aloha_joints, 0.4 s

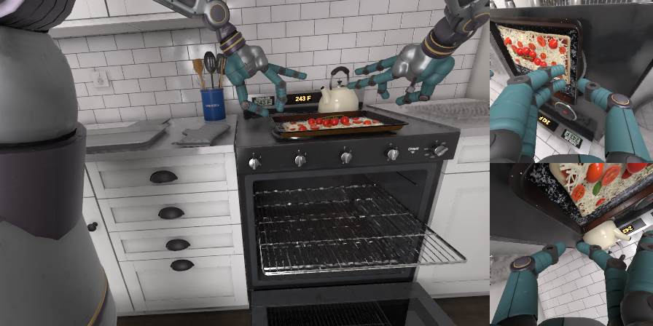R joints 75 51 23 50 28 44 -143, 648 -1019 1018, 76 -6 -64, 40 82 41, 25, tips 0 -28 232, 37 159 211, 0 25 234, -37 159 211. L joints -29 70 28 73 -50 34 -12, 645 -549 1014, 19 -48 -86, 0 87 -49, 26, tips 0 28 232, 37 -26 235, 0 -26 235, -37 -164 207. Torso joints 128. Camera -256 -452 1138, 93 2 -36, -1 -100 -7
[-0.510, 1.224, 0.497, 1.273, -0.875, 0.591, -0.203, 0.13, 0.000, 0.028, 0.232, 0.037, -0.026, 0.235, 0.000, -0.026, 0.235, -0.037, -0.164, 0.207, 1.305, 0.882, 0.401, 0.874, 0.480, 0.766, -2.498, 0.12, 0.000, -0.028, 0.232, 0.037, 0.159, 0.211, 0.000, 0.025, 0.234, -0.037, 0.159, 0.211, 0.128]

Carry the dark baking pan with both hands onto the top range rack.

[-0.510, 1.215, 0.503, 1.272, -0.870, 0.601, -0.206, 0.13, 0.000, 0.028, 0.231, 0.037, -0.026, 0.235, 0.000, -0.026, 0.235, -0.037, -0.164, 0.207, 1.304, 0.869, 0.399, 0.880, 0.481, 0.769, -2.491, 0.13, 0.000, -0.028, 0.232, 0.037, 0.165, 0.205, 0.000, 0.026, 0.234, -0.037, 0.165, 0.205, 0.101]
